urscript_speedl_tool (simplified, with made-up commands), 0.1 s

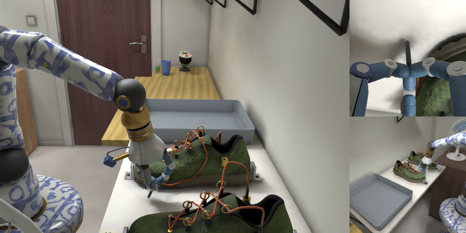R -40 444 643, 23 97 8, 15 -11 98, 0, tips 0 -6 134, 8 5 133, -4 5 134. Base. Camera 1567, 0 37 93, 100 -1 0

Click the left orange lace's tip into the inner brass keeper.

speedl(in_tool([0.000, 0.000, 0.000, 0.00, 0.00, 0.00]), a=5)
rq_move(255)
set_thumb([0.000, 0.000, 0.000])
set_index([0.000, 0.000, 0.000])
set_middle([0.000, 0.000, 0.000])
set_base([0.000, 0.000, 0.00])
